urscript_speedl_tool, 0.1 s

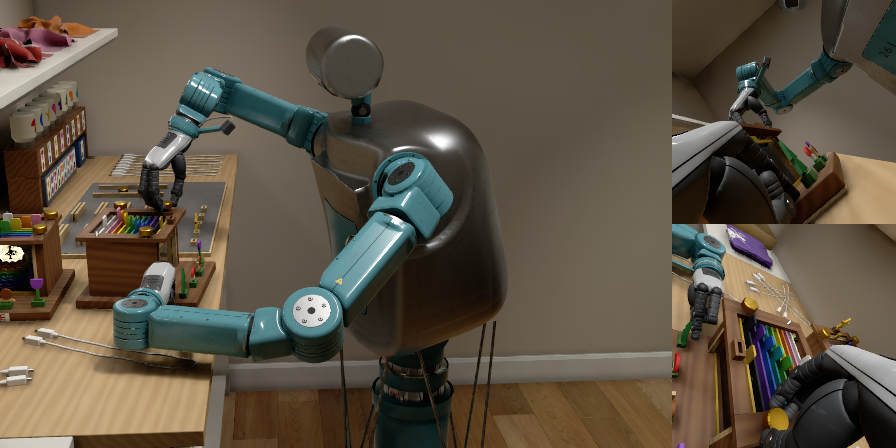R -331 485 1706, 0 100 0, -72 1 -70, 17, tips 15 31 124, 24 63 125, 6 63 125. L -296 610 1515, 0 64 77, 0 77 -64, 0, tips 21 -44 81, 17 -51 125, 6 -44 75. Base. Camera 638, 0 30 96, 100 -1 0

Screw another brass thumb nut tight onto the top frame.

speedl(in_tool([0.005, -0.001, -0.004, 0.00, 0.01, 2.10]), a=5) # right
rq_move(249) # right
set_thumb([-0.004, -0.017, 0.006]) # right
set_index([0.000, 0.012, 0.006]) # right
set_middle([-0.003, 0.021, 0.012]) # right
speedl(in_tool([0.000, 0.000, 0.000, 0.00, 0.00, 0.00]), a=5) # left
rq_move(255) # left
set_thumb([0.000, 0.000, 0.000]) # left
set_index([0.000, 0.000, 0.000]) # left
set_middle([0.000, 0.000, 0.000]) # left
set_base([0.000, 0.000, 0.00])
